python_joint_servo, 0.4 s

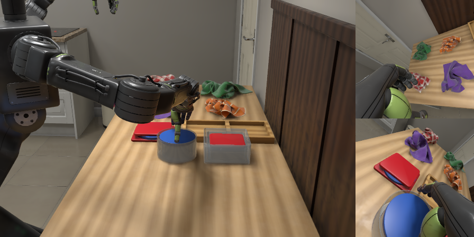R joints 71 58 -85 101 100 -47 -31, 460 -176 87, -4 6 -100, 40 91 4, 96, tips 15 -28 114, 21 117 119, 4 120 117, -12 119 114, -28 112 97. L joints 117 75 -69 107 91 -102 32, 398 371 445, 0 0 -100, -100 0 0, 55, tips 15 -12 124, 21 -82 126, 4 -82 125, -12 -83 122, -27 -84 109. Torso joints 429. Base. Camera -47 -1216 591, 41 83 -37, 90 -44 0
right.servo_j([1.237, 1.004, -1.485, 1.765, 1.753, -0.820, -0.549])
right.gripper.move(0.096)
right.move_thumb(0.015, -0.028, 0.114)
right.move_index(0.021, 0.117, 0.119)
right.move_middle(0.004, 0.120, 0.117)
right.move_ring(-0.012, 0.119, 0.114)
right.move_little(-0.028, 0.112, 0.097)
left.servo_j([2.051, 1.308, -1.207, 1.871, 1.591, -1.778, 0.558])
left.gripper.move(0.055)
left.move_thumb(0.015, -0.012, 0.124)
left.move_index(0.021, -0.082, 0.126)
left.move_middle(0.004, -0.082, 0.125)
left.move_ring(-0.012, -0.083, 0.122)
left.move_little(-0.027, -0.084, 0.109)
torso.move(0.429)
base.move(0.000, 0.000, 0.000)

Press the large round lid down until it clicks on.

right.servo_j([1.263, 1.021, -1.488, 1.798, 1.713, -0.839, -0.513])
right.move_thumb(0.016, -0.014, 0.122)
right.move_index(0.021, 0.106, 0.124)
right.move_middle(0.004, 0.108, 0.125)
right.move_ring(-0.012, 0.108, 0.121)
right.move_little(-0.028, 0.103, 0.103)
left.move_middle(0.004, -0.081, 0.125)
left.move_little(-0.028, -0.085, 0.109)
